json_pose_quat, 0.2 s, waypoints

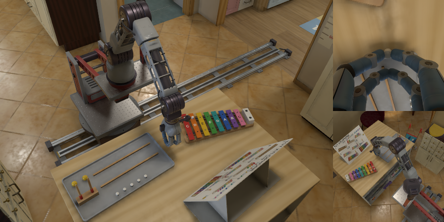R 872 -51 94, 1 0 -100, 99 -14 1, 7, tips 18 -12 146, 18 11 145, -18 5 145, -18 -5 145. Base. Camera 1509 -539 1204, -54 39 -75, 56 83 2
{"arm": {"position": [0.872, -0.051, 0.094], "rotation": [0.006, 0.755, 0.655, 0.003], "gripper": 0.007, "thumb": [0.018, -0.012, 0.146], "index": [0.018, 0.011, 0.145], "middle": [-0.018, 0.005, 0.145], "ring": [-0.018, -0.005, 0.145]}, "base": [0.000, 0.000, 0.000]}

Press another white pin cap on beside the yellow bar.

{"arm": {"position": [0.861, 0.002, 0.094], "rotation": [0.002, 0.612, 0.791, 0.003], "gripper": 0.000, "thumb": [0.018, 0.008, 0.135], "index": [0.018, -0.018, 0.129], "middle": [-0.018, -0.023, 0.127], "ring": [-0.018, 0.023, 0.127]}}
